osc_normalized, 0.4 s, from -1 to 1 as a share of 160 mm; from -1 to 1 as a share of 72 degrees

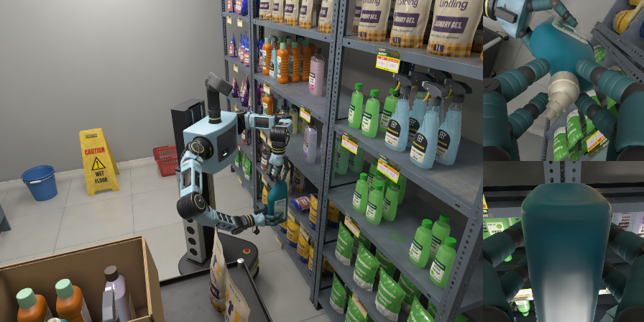R 428 -90 779, 65 76 0, -76 65 1, 50, tips 19 -32 131, 19 34 131, -19 33 131, -19 -33 131. L 430 -90 977, 0 0 -100, 27 96 0, 22, tips 18 18 131, 19 -20 131, -19 -20 131, -19 19 131. Camera 918 -1348 1772, -42 78 -46, 89 46 -4

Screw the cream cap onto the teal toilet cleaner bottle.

[0.000, 0.001, -0.001, 0.001, -0.002, -0.076, 0.37, 0.000, 0.000, 0.000, 0.000, 0.000, 0.000, 0.000, 0.000, 0.000, 0.000, 0.000, 0.000, -0.001, 0.002, 0.000, 0.004, -0.002, 0.630, 0.64, 0.000, 0.003, 0.002, 0.000, 0.006, 0.002, 0.000, 0.009, 0.002, 0.000, -0.008, 0.002]
